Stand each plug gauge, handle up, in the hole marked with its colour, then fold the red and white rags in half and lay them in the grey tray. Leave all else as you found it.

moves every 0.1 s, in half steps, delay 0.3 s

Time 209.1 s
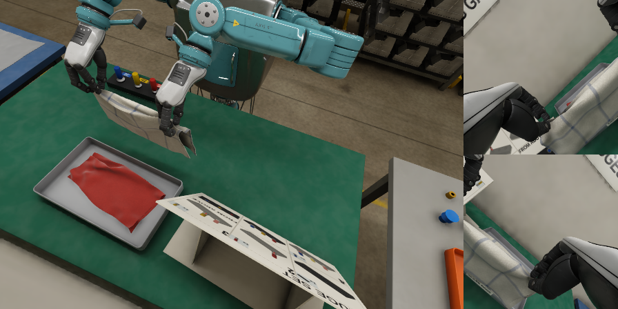C557 R429606359494599487460485410001t516530624i521545624m504548624e393574442 L479606337494599486540515590007t515462623i521448625m504431624e565574368

hold
hold
hold
hold
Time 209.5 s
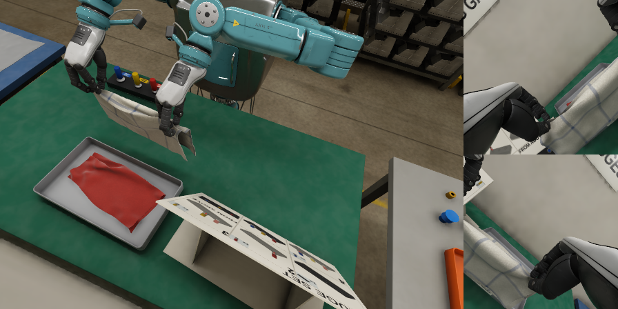C557 R429606359494599487460485410001t516530624i521545624m504548624e393574442 L479606337494599486540515590007t515462623i521448625m504431624e565574368

hold
hold
hold
hold
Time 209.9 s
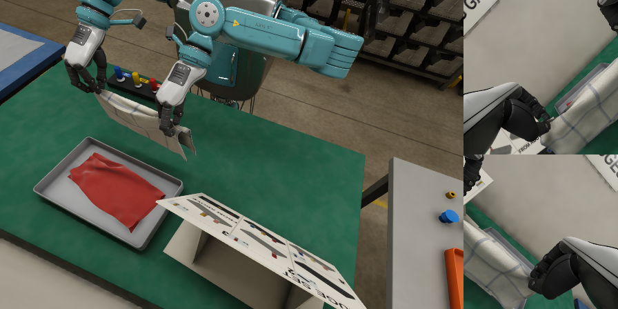C557 R429606359494599487460485410001t516530624i521545624m504548624e393574442 L479606337494599486540515590007t515462623i521448625m504431624e565574368

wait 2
R488506479497500502500 L489506481497500502500
R471512457492500503500 L474512460492500503500
R456520431491500504500 L457520437491500504500
R446524418486500505500 L448522424486500505500
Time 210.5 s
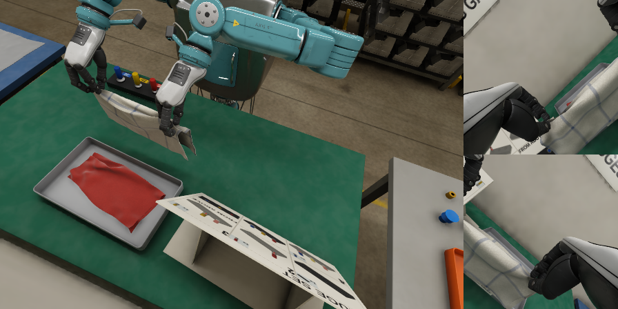C557 R429606359494599487460485410001t516530624i521545624m504548624e393574442 L479606337494599486540515590007t515462623i521448625m504431624e565574368

R444526412485500506500e511526475 L445524416485500506500e448522496
R443524410483498507500e517526473 L446526414483500507500e444524493
R443524410483498507500e522530469 L446524414483500507500e440528496
R442528411483500507500e526534464 L445528416484500509500e436534499
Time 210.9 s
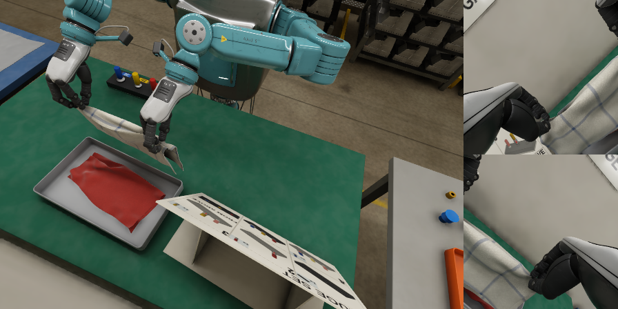C557 R422609348491598481460480411001t516530624i521545624m504548624e394578438 L472609327492598481539521590007t515462623i521448625m504431624e558577366

R445530416483500507500 L447530420484500509500e434534503
R452538426486500508500 L452538426485500506500
R466552446491500504500 L465552444489500505500
R480566465494500502500 L480566465
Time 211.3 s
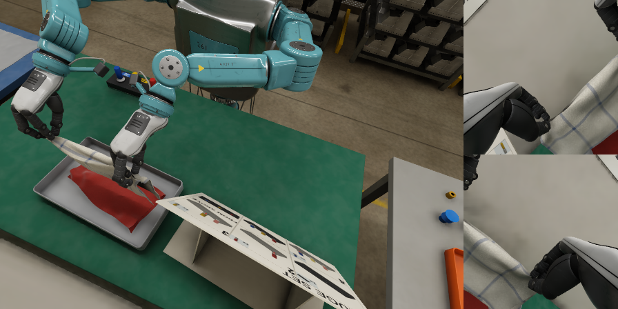C557 R409615327487594470462467414001t516530624i521545624m504548624e399584431 L459615306487594470538533586007t515462623i521448625m504431624e545583366

R492570486 L493570487498500501500
R502568503502500499500 L501568504502500499500
R507560520506500498500 L508560519506500498500
R513552532509500496500 L515552531509500496500e524508493
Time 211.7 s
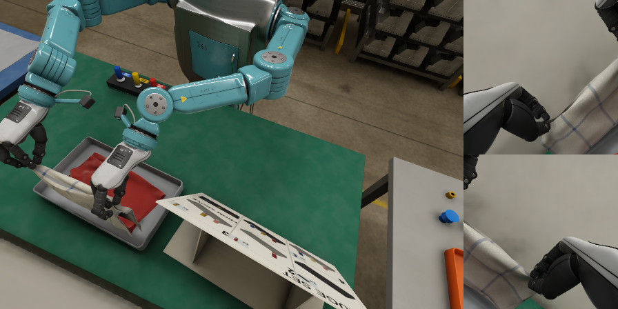C557 R401625314484592464463460416001t516531624i521545624m504548624e405593425 L452625294484592463537540584007t515462623i521448625m504431624e533592367

R517546537511500495500e477504516 L518546539511500495500
R517544542511500495500 L517542542511500495500
R517542542511500495500 L519544540514500495500
R517544542513500493500 L516544540514500495500
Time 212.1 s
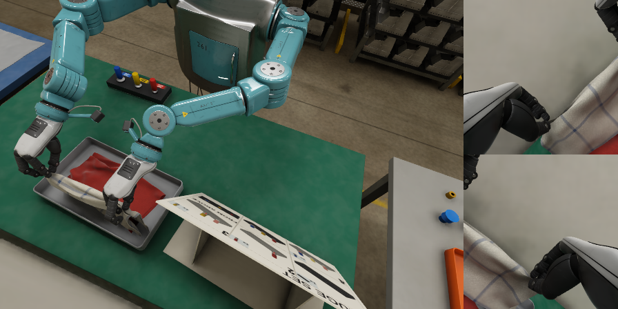C557 R402638318485593467463464415001t516531624i521545624m504548624e402599426 L453638298486593467537536585007t515462623i521448625m504431624e536597366

R516544540514500495500 L518544539513500493500
R517544542514500495500 L517544542513500493500
R517544542513500493500 L519542540512500496500
R516542540513500493500 L516542540512500496500
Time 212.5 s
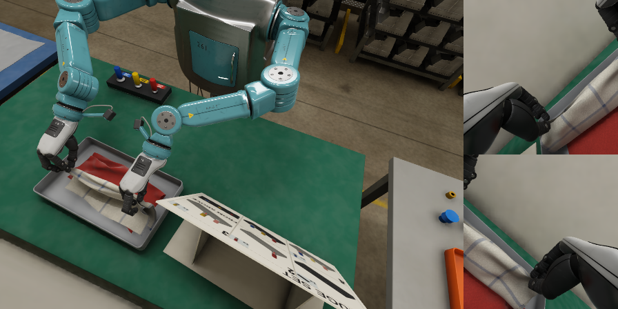C557 R406646326488596473461471412001t516531624i521545624m504548624e398600430 L457646305489596474538528588007t515462623i521448625m504431624e541599364

R514534530512500496500 L515534531513500493500
R510524520512500496500 L509524523511500495500e500498500
R505516514511500495500 L507516513509500496500
R503510508509500496500 L503510508509500496500
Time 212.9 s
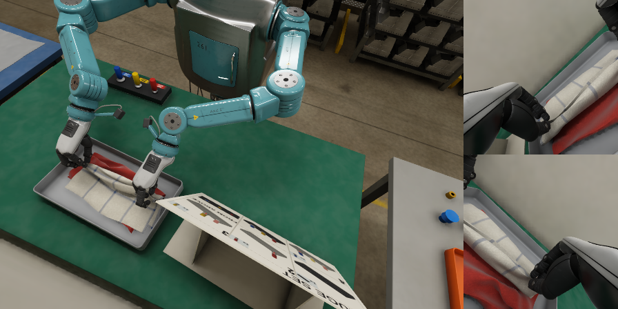C557 R409656335493598482460481410001t516531624i521545624m504548624e394603433 L460656314492598482539520590007t515462623i521448625m504431624e545602364

R502508503509500496500 L501508504509500496500
R502506503508500497500 L502506503509500496500
R501506504508500497500e504492495 L502506503508500497500
R502506506508500497500 L502506503508500497500
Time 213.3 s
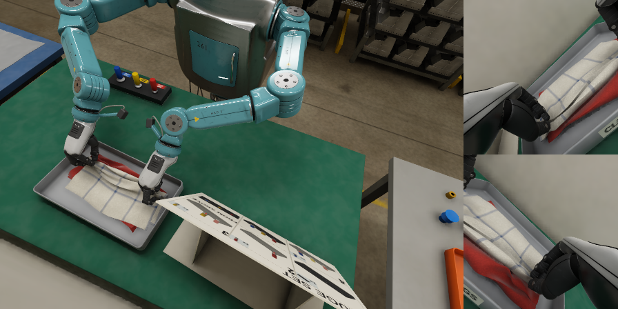C557 R411661339496600491460490409001t516531624i521545624m504548624e395604433 L463661319496599491540510591007t515462623i521448625m504431624e545602364

L501504502
hold
hold
hold
